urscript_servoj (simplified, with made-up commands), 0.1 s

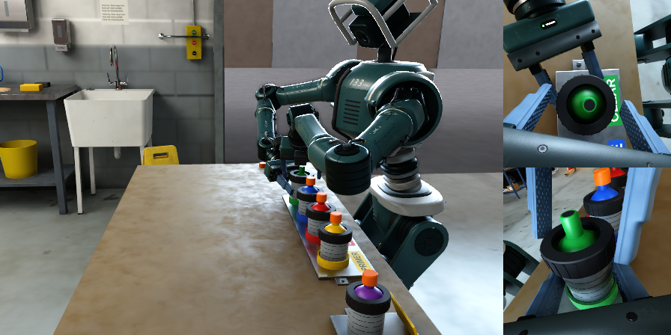R joints 78 36 -114 116 -21 25 -102, 263 54 47, -37 87 -33, 92 39 0, 56. L joints 68 50 -74 139 -90 71 -19, 261 60 96, -13 -48 -87, -97 25 1, 86. Torso joints 388. Base. Camera 507 1292 490, -8 -95 -29, -100 8 1
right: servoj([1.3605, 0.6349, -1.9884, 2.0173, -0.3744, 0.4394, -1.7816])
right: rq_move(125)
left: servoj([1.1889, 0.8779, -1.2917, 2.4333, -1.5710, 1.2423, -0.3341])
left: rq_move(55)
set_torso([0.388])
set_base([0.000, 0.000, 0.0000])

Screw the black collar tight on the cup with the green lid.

right: servoj([1.3603, 0.6347, -1.9889, 2.0175, -0.3752, 0.4383, -1.7821])
right: rq_move(147)
left: servoj([1.2131, 0.8617, -1.3070, 2.4518, -1.6112, 1.2591, -0.2422])
